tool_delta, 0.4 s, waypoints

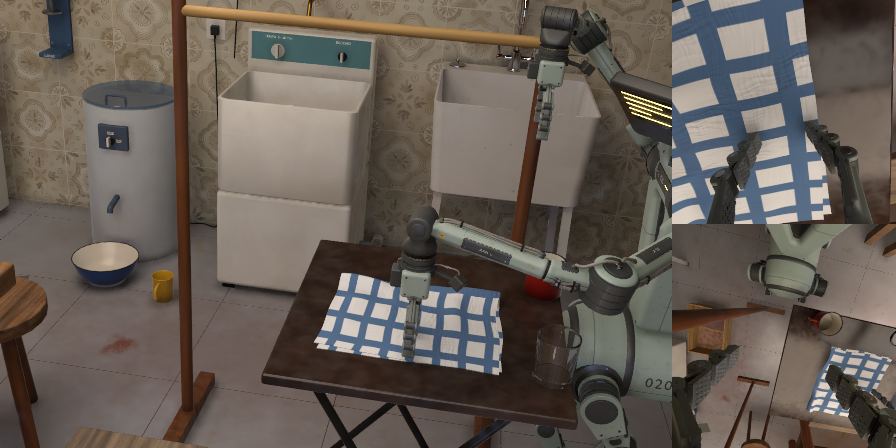R 483 566 1767, 0 100 0, -17 0 -99, 116. L 191 867 1368, 1 100 0, -17 1 -99, 70. Camera 1664, 2 42 91, 100 -6 0

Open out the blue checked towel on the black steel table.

R500500500 L500496498499499500482
